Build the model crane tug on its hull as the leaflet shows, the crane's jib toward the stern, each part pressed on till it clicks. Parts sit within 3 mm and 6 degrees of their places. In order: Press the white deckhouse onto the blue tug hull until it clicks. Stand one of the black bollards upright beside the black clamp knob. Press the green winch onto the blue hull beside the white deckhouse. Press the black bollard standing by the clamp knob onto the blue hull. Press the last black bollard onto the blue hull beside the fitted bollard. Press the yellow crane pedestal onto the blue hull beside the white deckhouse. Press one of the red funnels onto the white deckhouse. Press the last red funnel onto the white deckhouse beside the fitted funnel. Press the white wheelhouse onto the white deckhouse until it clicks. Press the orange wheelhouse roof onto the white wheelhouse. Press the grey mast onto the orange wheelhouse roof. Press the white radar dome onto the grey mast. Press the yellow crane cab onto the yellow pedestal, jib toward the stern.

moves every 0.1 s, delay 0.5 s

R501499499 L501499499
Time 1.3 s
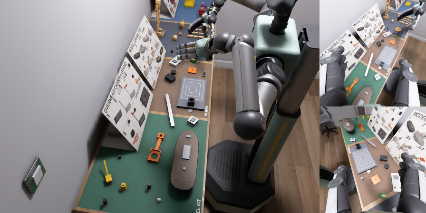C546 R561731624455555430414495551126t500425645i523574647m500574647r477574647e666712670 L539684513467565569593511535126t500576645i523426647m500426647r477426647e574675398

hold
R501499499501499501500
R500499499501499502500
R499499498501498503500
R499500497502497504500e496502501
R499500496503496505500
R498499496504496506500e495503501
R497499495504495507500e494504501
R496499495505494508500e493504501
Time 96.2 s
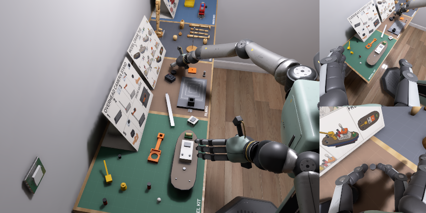C546 R525792632458567561579494560018t500481645i523602629m500517647r477601631e607704548 L550684388462565566591511540126t500576645i523426647m500426647r477426647e592675275

Rt500503498i500498502m500494497r500500499
Ri500497503r500498501
Rt500505498i500495504m500493497r500497502
Ri500494505m500496499r500499501
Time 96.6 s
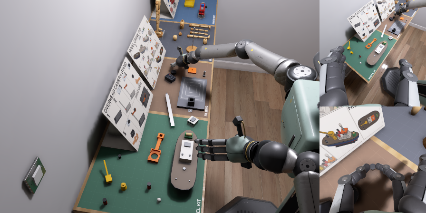C546 R525792633458567561580494560010t500485645i523602629m500513647r477601631e608704548 L550684387462565566591511540126t500576645i523426647m500426647r477426647e592675275

Ri500494505m500496499r500501499
Ri500495504
Ri500495504r500501499
Ri500497502m500497499r500499500
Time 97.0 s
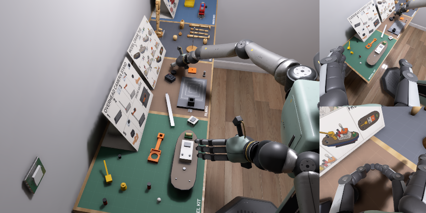C546 R525792633458567562580494560006t500487644i523600631m500510645r477596635e608704548 L550684387462565566591511540126t500576645i523426647m500426647r477426647e592675275

Rt500501500i500501499m500499500r500499501
Rt500499500i500503498m500501500
hold
Rt500498500m500501500
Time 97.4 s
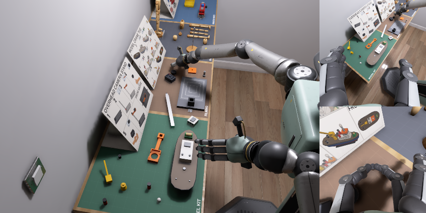C546 R525792633458567562580494560004t500488644i523594636m500510646r477596635e608704548 L550684387462565566591511540126t500576645i523426647m500426647r477426647e592675275

Rm500502500
Rt500496500m500504500
Rt500492500i500502498m500508500r500502498
Rt500491500i500504496m500510501r500505496
Rt500494500i500505495m500506501r500506495
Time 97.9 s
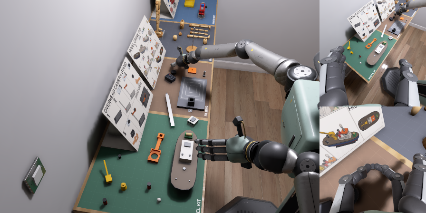C546 R525792633458567562580494560005t500487644i523596635m500510646r477595635e608704548 L550684387462565566591511540126t500576645i523426647m500426647r477426647e592675275

Rt500498501i500505496r500505496
R501502499i500504497r500503497
R501505499
R501504499m500499500
Rr500503497
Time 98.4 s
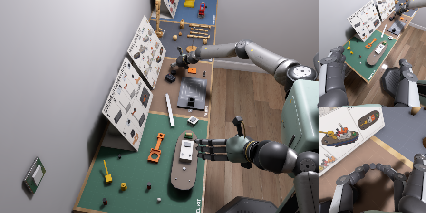C546 R525792633458567561580494560020t500480644i523597633m500518646r477598633e608704548 L550684388462565566591511540126t500576645i523426647m500426647r477426647e592675276

hold
hold
Rt500504500m500497501r500503497
Rt500506500m500496501
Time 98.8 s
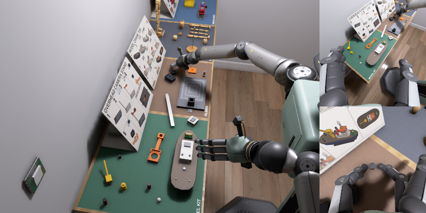C546 R525794633458567562580494560023t500479645i523602629m500520646r477600632e607706548 L550684387462565566591511540126t500576645i523426647m500426647r477426647e592675276

Rm500495500
Rt500506500m500494500
Rt500506500m500494500
Rt500502499m500497499
Rt500504498i500497503m500492496r500501499
Ri500494505m500491496r500498501
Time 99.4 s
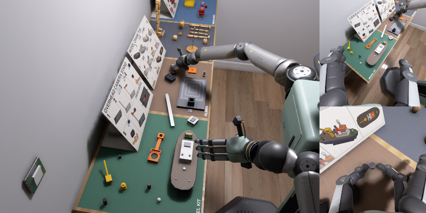C546 R525794633458567562580494560016t500483645i523602629m500516647r477599632e607706548 L550684387462565566591511540126t500576645i523426647m500426647r477426647e592675275

Rt500507497i500494505m500490496r500497503
Rt500507498i500494505m500491497r500497502
Ri500494505r500498501
Ri500494504r500498501
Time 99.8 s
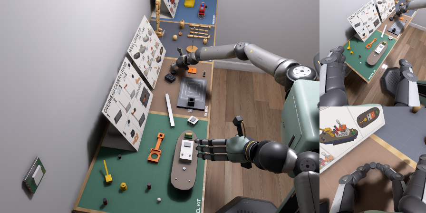C546 R525794633458567562580494560011t500485645i523602630m500514647r477599633e607706548 L550684387462565566591511540126t500576645i523426647m500426647r477426647e592675275

Ri500497502r500495503
R501494499m500490497r500494504
R500487498i500497502r500494504
R500478494r500495503
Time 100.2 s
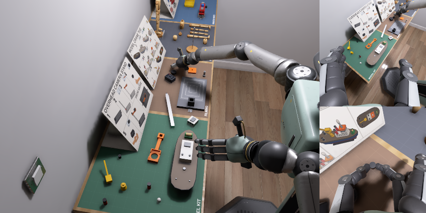C546 R525794633458567562580494560009t500486645i523596635m500513647r477594636e607706548 L550684388462565566591511540126t500576645i523426647m500426647r477426647e592675275

R499470489500499500500
R496466480500496500500
R493465468500492500500i500498501m500490496r500498501
R491468458500490499500
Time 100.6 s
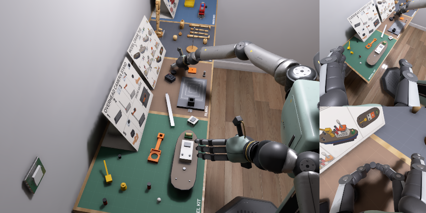C546 R525793633458567562580494560009t500486645i523592638m500513647r477589639e608704549 L550684388462565566591511540126t500576645i523426647m500426647r477426647e592675275

R489471450500488499500t500507497i500498501m500489495r500497501
R489477446500487500500t500508497i500497502m500488495r500496502
R490482444500487500500i500496502r500495502
R490486442500487500500i500496502r500496502
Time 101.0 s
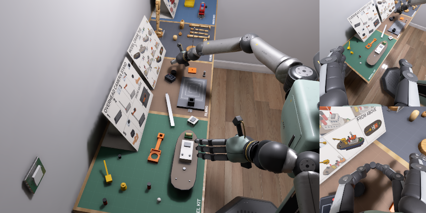C546 R524781626456567560577494563009t500486645i523589640m500513647r477585642e617694554 L550684388462565566591511540126t500576645i523426647m500426647r477426647e592675275

R490488441500487500500
R492490441499487499500i500497501r500498501
R492491440499487500500t500507497i500497501m500490496r500499500
R493493441500488500500t500506498i500499500m500491497r500502499e498495499
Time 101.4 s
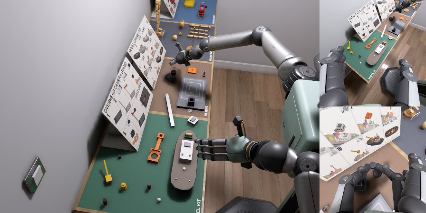C546 R519770604446567551564493576009t500486645i523586642m500513647r477582643e628689556 L550684387462565566591511540126t500576645i523426647m500426647r477426647e592675276

R494495440500487500500t500505498i500502499m500492497r500504498e495494499
R495495440499487500500t500504499i500506497m500494498r500507497
R496497440499487499500i500507496r500508496
R496496440500487499500i500507496r500507496
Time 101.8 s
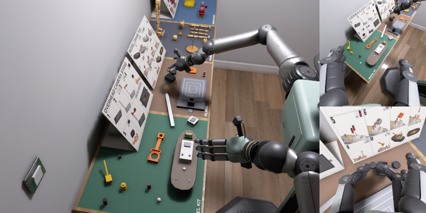C546 R515765578438568540548493587009t500486645i523581644m500513647r477578645e632688557 L550684387462565566591511540126t500576645i523426647m500426647r477426647e592675276

R497498439500487500500i500505497r500505497
R498498440500488500500
R499499440500488500500e479494495
R499499440499487500500t500505498i500502499r500502499
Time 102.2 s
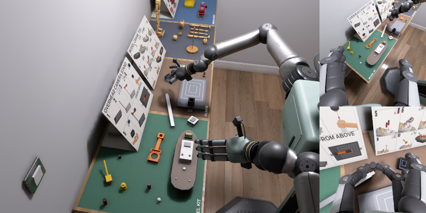C546 R513763552431568527531493595009t500486645i523583642m500513647r477583643e630687557 L550684387462565566591511540126t500576645i523426647m500426647r477426647e592675276

R500499440499487500500
R501500440500487499500
R502500440500488500500
R502501439499488500500e468496487
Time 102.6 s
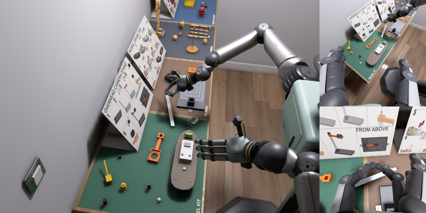C546 R512762525428568514513493599010t500486646i523589639m500513647r477589639e623685555 L550684387462565566591511540126t500576645i523426647m500426647r477426647e592675276

R503502441499488500500e467495485
R504502440500487500500
R505503440500487500500
R506503442500488500500
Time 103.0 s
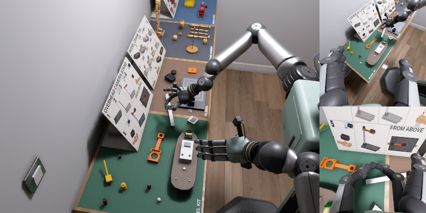C546 R512762499427568500493493600009t500486645i523591638m500513647r477591638e612684551 L550684387462565566591511540126t500576645i523426647m500426647r477426647e592675276

R507504440500488499500e464499474
R507504441500488500500e464501472
R508506441499488500500e467503471
R509508443499488500500
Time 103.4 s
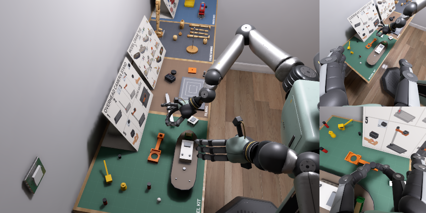C546 R514764469429568485473493596009t500486645i523591638m500513647r477591638e598683544 L550684387462565566591511540126t500576645i523426647m500426647r477426647e592675276

R508508448500489500500
R509510452500489500500
R508511459499491500500
R507512468499493500500
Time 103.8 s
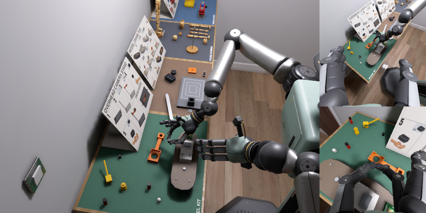C546 R517766446432569474458493590009t500486645i523591638m500513647r477591638e582684532 L550684387462565566591511540126t500576645i523426647m500426647r477426647e592675276

R506513475
R505514484500499500500
R504513491
R502509497
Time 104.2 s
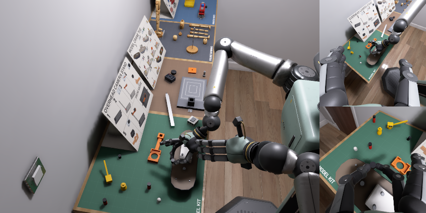C546 R520770423438569463444494582009t500486645i523591638m500513647r477591638e572688519 L550684387462565566591511540126t500576645i523426647m500426647r477426647e592675276

hold
hold
hold
hold
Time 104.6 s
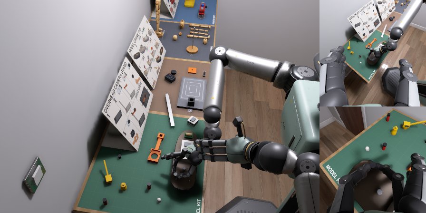C546 R522777413440569460440494580009t500486645i523591638m500513647r477591638e568693513 L550684387462565566591511540126t500576645i523426647m500426647r477426647e592675276

hold
hold
R501500502
hold
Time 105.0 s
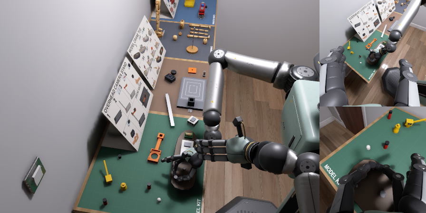C546 R523778413440569460440494580009t500486645i523591638m500513647r477591638e568694513 L550684387462565566591511540126t500576645i523426647m500426647r477426647e592675276

hold
hold
R502500502
R502501502500499501500
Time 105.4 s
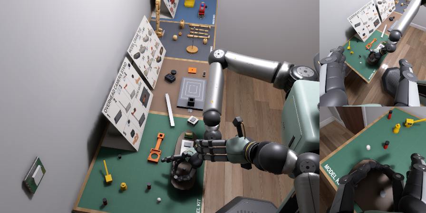C546 R523778413440569460440494580009t500486645i523591638m500513647r477591638e568694513 L550684387462565566591511540126t500576645i523426647m500426647r477426647e592675275

R502501502
hold
hold
hold
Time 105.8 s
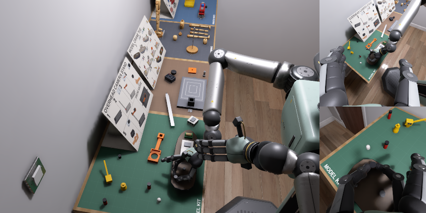C546 R523779413440569460440494580009t500486645i523591638m500513647r477591638e568694513 L550684387462565566591511540126t500576645i523426647m500426647r477426647e592675275

R502498501499500499500i500499500m500493497
R503497501499501499500i500499501r500499501
Ri500498501m500492497r500498501
Rr500497502
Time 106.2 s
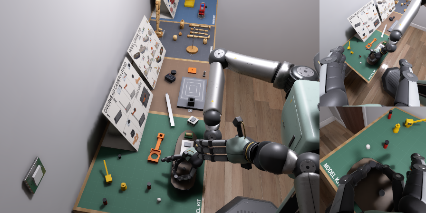C546 R523779414440569459439494579008t500487645i523591638m500513647r477591638e569694514 L550684387462565566591511540126t500576645i523426647m500426647r477426647e592675275

Rt500505498i500497502
Rm500492497r500498501
Ri500498501r500498501
R501501501i500497501m500491497r500498501
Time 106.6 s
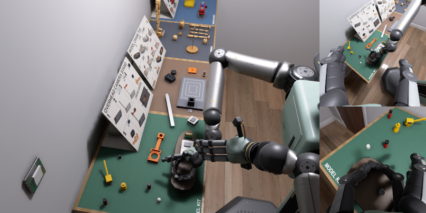C546 R523778414440569459440495580008t500487645i523590638m500513647r477590639e569694514 L550684387462565566591511540126t500576645i523426647m500426647r477426647e592675275

R501502501500500501500r500498501
R501502500i500498501r500498501
R501502500r500498501
Rt500506498i500498501r500498501
R501500501i500498501m500490496r500498501
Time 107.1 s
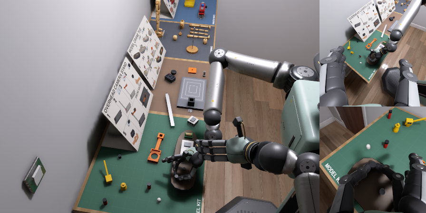C546 R523778414440569459440495580008t500487645i523587641m500513647r477587641e569694514 L550684387462565566591511540126t500576645i523426647m500426647r477426647e592675275

Ri500498501r500497501
Ri500498501
Rt500504498m500492497
Rt500501499i500501500m500497499r500501500
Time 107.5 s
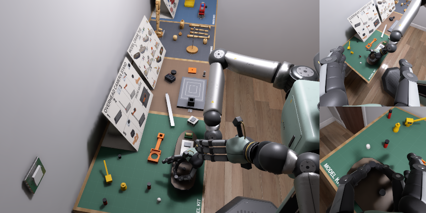C546 R523780414440569459440494580008t500487645i523584642m500512647r477585642e569695514 L550684387462565566591511540126t500576645i523426647m500426647r477426647e592675275

Rt500499500m500501500r500502499
hold
Rt500499500m500501500
Rt500499500m500501500
Rt500497500m500503500
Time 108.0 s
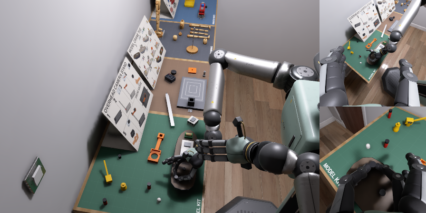C546 R523780414440569459440494580008t500487645i523582643m500513647r477582643e569695514 L550684387462565566591511540126t500576645i523426647m500426647r477426647e592675275

Rt500493500i500506496m500506500r500507497
Rt500492500i500512492m500507500r500510494
Rt500493500i500513491r500512492
Ri500511493r500512491
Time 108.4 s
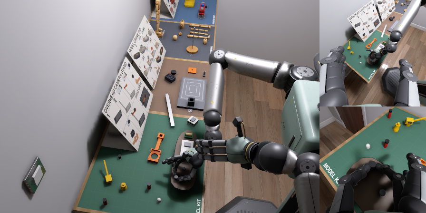C546 R523780414440569459440494580011t500485645i523584642m500514647r477583642e569695514 L550684387462565566591511540126t500576645i523426647m500426647r477426647e592675275

Ri500508495
Ri500506496r500506495
Rm500500499r500503497
Ri500502498r500502498
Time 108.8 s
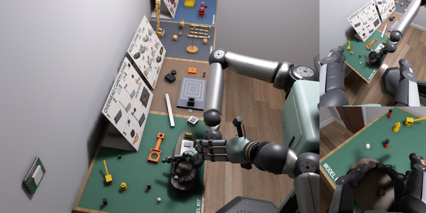C546 R523780414440569459440494580024t500479645i523593636m500521647r477592637e569695514 L550684387462565566591511540126t500576645i523426647m500426647r477426647e592675275

hold
R501498501
R501494501
R501489501
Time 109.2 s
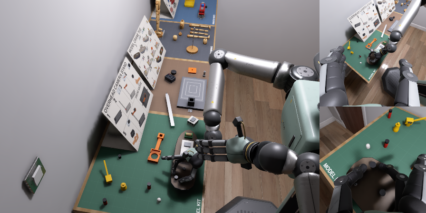C546 R523780414440568459440494580027t500476645i523601631m500522647r477601630e569695514 L550684387462565566591511540126t500576645i523426647m500426647r477426647e592675275

R500487502
R499487503
R497492506
R494497509
R493500511
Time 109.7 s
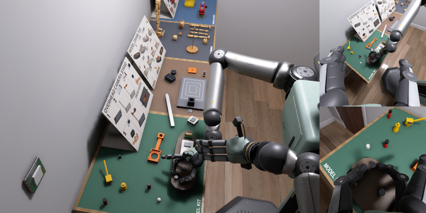C546 R523778414440568459440494580027t500476645i523602629m500522646r477602629e569693514 L550684387462565566591511540126t500576645i523426647m500426647r477426647e592675275

R493500510
R496499506
hold
hold
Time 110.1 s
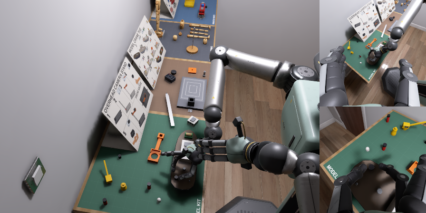C546 R521774416440569459440494580027t500476645i523602629m500522646r477602629e570691516 L550684387462564566591511540126t500576645i523426647m500426647r477426647e592675275

hold
R501501501
R502503501500499500500
R502504501
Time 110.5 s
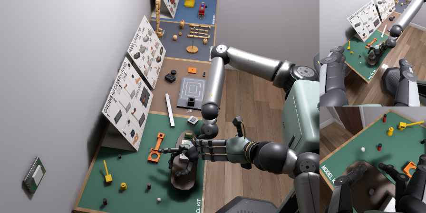C546 R519774418440569459440494580027t500476645i523602629m500522646r477602629e571691518 L550684387462565566591511540126t500576645i523426647m500426647r477426647e592675275

R501504501
R501505501
R501507502
R501509502
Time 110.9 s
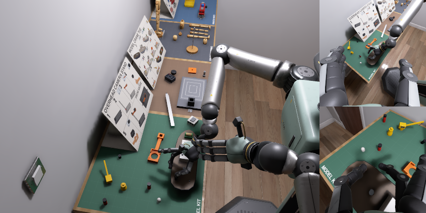C546 R519775418440569459439494579027t500476645i523602629m500522646r477602629e571691518 L550684387462565566591511540126t500576645i523426647m500426647r477426647e592675275

R501511502 L500500501
R500514503502500500500t500498501
R500516503
R501517504t500497502
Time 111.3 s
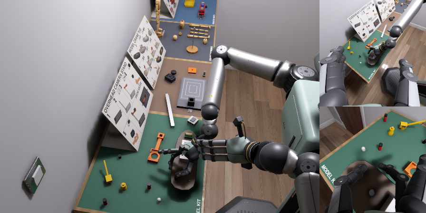C546 R519776418440568458439495579026t500477644i523602629m500522646r477602629e572692518 L550684387462564566591511540126t500576645i523426647m500426647r477426647e592675275

R500519504t500496502
R500521504
R499500501500500500500t500495503
Rt500494504
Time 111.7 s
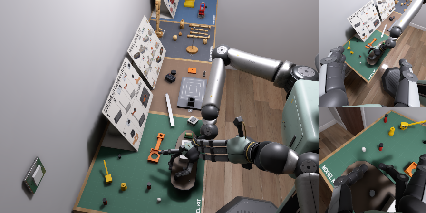C546 R519776418439567457439496579025t500478643i523602629m500522646r477602629e572693519 L551684387462564566591511540126t500576645i523426647m500426647r477426647e592675275

Rt500495503
Rt500498501
hold
Rt500499500
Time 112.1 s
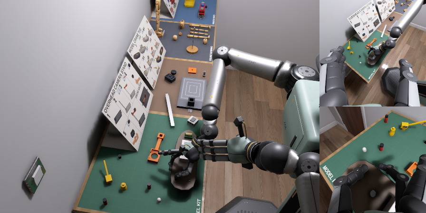C546 R520776418440566456439498579026t500478644i523602629m500522646r477602629e573694520 L551684387462564566591511540126t500576645i523426647m500426647r477426647e592675276

R503501500t500501499m500499500
R504500499t500504499i500499501m500496499r500500501 L501500501
R505498497t500508498i500495505m500491498r500497503
R507498494i500494505m500491497r500494505
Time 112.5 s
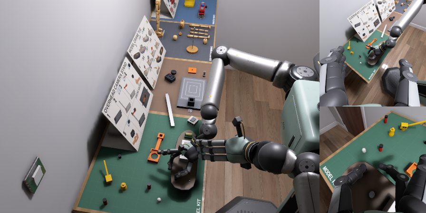C546 R519776418439566456439497579028t500476646i523602629m500522646r477602629e572694520 L550684387462564566591511540126t500576645i523426647m500426647r477426647e592675275

R507499492t500499500i500501499m500502501r500501499
R507500492
R506500493i500507494r500504497
R505504496i500504496
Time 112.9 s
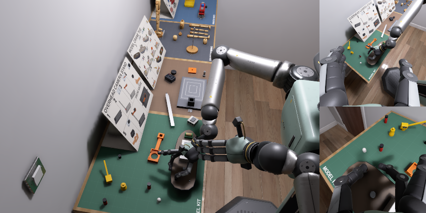C546 R520776417440566456439497579021t500479645i523602630m500518646r477602630e572694519 L550684387462565566591511540126t500576645i523426647m500426647r477426647e592675275

R502507499i500503497
R501509501i500501499
R501509501
R501506501
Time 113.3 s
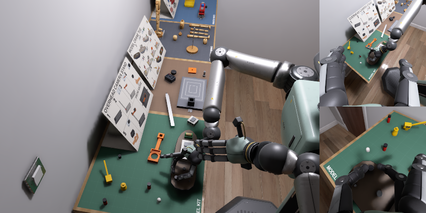C546 R522776413440567456439497579022t500479644i523600632m500519646r477602629e570694516 L550684387462565566591511540126t500576645i523426647m500426647r477426647e592675275

R501501501
hold
hold
Rt500501500m500499500
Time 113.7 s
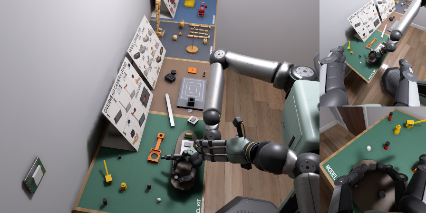C546 R523780413439567456439496579024t500478644i523603629m500520646r477603629e570697516 L550684387462565566591511540126t500576645i523426647m500426647r477426647e592675275

Rt500504500m500495500
hold
Rt500504500m500495500
Rt500504500m500495500
Rt500504500m500495500
Rt500504501m500499500
Rt500504501m500501500
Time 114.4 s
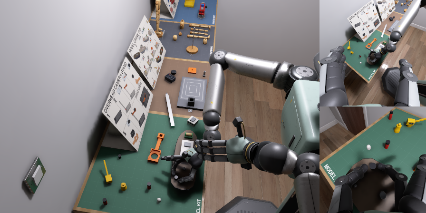C546 R523780413439567456439497579018t500481644i523603629m500517647r477603629e570697516 L550684387462565566591511540126t500576645i523426647m500426647r477426647e592675275

Rt500502499i500499501m500493497
Rt500506497i500496504m500486494r500497503
Rt500509495i500494505m500480491r500493506
Rt500510495i500493506r500492506
Rt500510495i500492506m500482492r500493506
Ri500494504m500482492r500494505
Rt500511496m500481492r500493504
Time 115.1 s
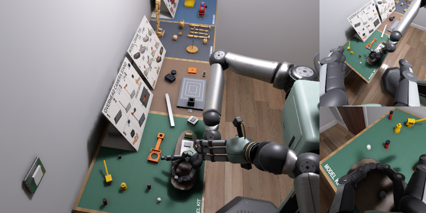C546 R523780413439567456439497579011t500485645i523602629m500514647r477603629e570697516 L550684387462565566591511540126t500576645i523426647m500426647r477426647e592675275

Ri500495503
Ri500494504r500497502
Ri500494504
R501497500t500511495
